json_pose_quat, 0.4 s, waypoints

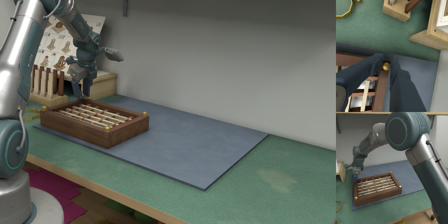R 647 342 87, 27 32 -91, 96 -9 25, 21. Base. Camera -371 -695 506, 80 51 -32, 55 -83 6
{"arm": {"position": [0.647, 0.342, 0.087], "rotation": [0.026, -0.708, -0.673, -0.214], "gripper": 0.021}, "base": [0.000, 0.000, 0.000]}

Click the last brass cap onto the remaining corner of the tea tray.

{"arm": {"position": [0.627, 0.331, 0.121], "rotation": [0.022, -0.710, -0.675, -0.202], "gripper": 0.060}}
